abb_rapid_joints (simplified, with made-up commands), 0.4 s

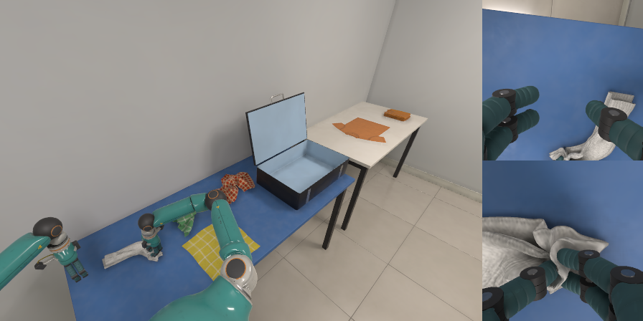R joints 117 54 -88 96 -91 71 43, 566 -85 31, 16 6 -99, -88 -44 -17, 0, tips 0 -11 145, 12 3 146, -12 4 146. L joints 136 67 -89 94 -68 91 58, 532 173 204, 1 -1 -100, 100 6 1, 40, tips 0 29 146, 12 -28 146, -12 -28 146. Torso joints 366. Base. Camera -232 22 1011, 63 -53 -56, -65 -76 -1
T_ROB_R: MoveAbsJ [117.1,53.7,-88.1,96.1,-91.2,71.1,42.8], v10, fine, tool0;
T_ROB_R: g_MoveTo 0.0;
T_ROB_R: Set_thumb [0.0,-11.0,145.0];
T_ROB_R: Set_index [11.5,3.1,145.7];
T_ROB_R: Set_middle [-11.5,4.2,146.2];
T_ROB_L: MoveAbsJ [136.0,67.3,-89.3,94.0,-67.6,91.1,58.3], v10, fine, tool0;
T_ROB_L: g_MoveTo 40.5;
T_ROB_L: Set_thumb [0.0,29.2,145.5];
T_ROB_L: Set_index [11.5,-28.4,146.4];
T_ROB_L: Set_middle [-11.5,-28.3,146.4];
Set_torso [366.1];
Set_base [0.0,0.0,0.0];

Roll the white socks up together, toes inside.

T_ROB_R: MoveAbsJ [113.5,62.0,-86.7,112.8,-121.9,57.0,63.0], v200, fine, tool0;
T_ROB_R: Set_thumb [0.0,20.9,124.0];
T_ROB_R: Set_index [11.5,-21.0,131.6];
T_ROB_R: Set_middle [-11.5,-21.5,130.7];
T_ROB_L: Set_thumb [0.0,29.5,145.4];
T_ROB_L: Set_index [11.5,-28.7,146.4];
T_ROB_L: Set_middle [-11.5,-28.7,146.3];
Set_base [0.0,-0.1,0.0];
